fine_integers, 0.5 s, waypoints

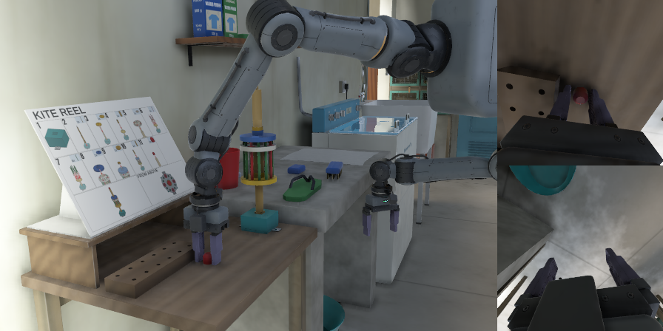R 388 51 598, 0 0 -100, 0 -100 0, 94. L 110 710 714, 0 0 -100, -70 -72 0, 35. Base. Camera -897 925 1147, 93 -30 -21, -31 -95 -3
38847,5133,59819,31408,0,10,9400,11046,71007,71355,-29121,11774,12,3485,0,0,0

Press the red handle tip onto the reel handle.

38862,5147,59853,31409,0,11,9400,11055,71020,71867,-29124,11777,11,0,-20,1,4
